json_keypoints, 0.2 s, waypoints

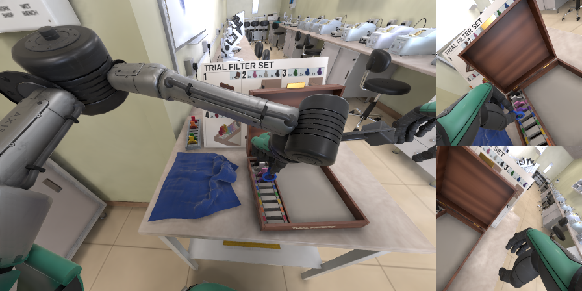R 519 -295 180, 1 1 -100, 97 25 1, 40, tips 15 19 124, 21 74 125, 4 74 125, -12 75 122, -28 77 109. L 442 -22 122, 0 -1 -100, -96 -29 0, 0, tips 15 -39 125, 16 -55 126, 6 -44 69, -10 -41 62, -22 -40 56. Base. Head 17 31. Camera 179 26 424, 70 25 -67, 28 -96 -6
{"right": {"points": [517.4, -295.2, 300.2, 489.6, -301.9, 179.8, 547.9, -287.2, 180.6], "thumb": [15.2, 19.1, 124.1], "index": [21.0, 74.1, 125.2], "middle": [4.1, 74.3, 125.1], "ring": [-12.4, 75.0, 121.7], "little": [-27.6, 76.9, 109.4]}, "left": {"points": [441.9, -20.8, 242.0, 432.3, -25.3, 122.0, 451.4, -19.4, 121.9], "thumb": [14.8, -39.4, 124.8], "index": [16.1, -55.4, 125.6], "middle": [5.9, -44.0, 69.2], "ring": [-10.0, -41.1, 61.9], "little": [-21.7, -40.2, 55.8]}, "base": [0.0, 0.0, 0.000], "head": [0.294, 0.534]}

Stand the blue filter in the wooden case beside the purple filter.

{"right": {"points": [517.5, -295.1, 300.1, 489.6, -301.8, 179.7, 548.0, -287.1, 180.5], "thumb": [15.3, 18.7, 124.1], "index": [20.9, 74.0, 125.3], "middle": [4.1, 74.5, 125.2], "ring": [-12.4, 74.8, 121.7], "little": [-27.6, 76.8, 109.4]}, "left": {"points": [441.5, -21.7, 237.0, 432.7, -25.3, 116.9, 451.7, -19.2, 117.0], "thumb": [15.1, -44.6, 122.9], "index": [16.7, -50.5, 124.2], "middle": [5.8, -43.8, 69.4], "ring": [-10.1, -41.3, 61.9], "little": [-21.5, -40.3, 55.8]}, "base": [-0.1, 0.0, 0.000], "head": [0.292, 0.535]}
